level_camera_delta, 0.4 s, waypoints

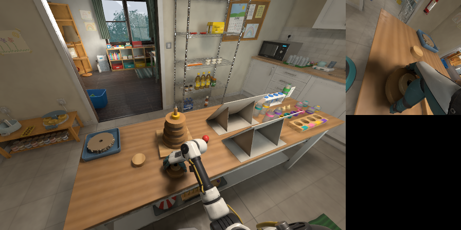R 15 679 392, 0 100 0, -99 0 15, 96, tips 17 -13 122, 21 107 123, 4 104 125, -13 101 121, -28 105 102. Base. Head -20 36. Camera 706, 0 60 80, 100 0 0

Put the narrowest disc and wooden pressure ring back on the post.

R499474501500500500492t497510502i500491503m500492500r501496501l499495503 B500500500
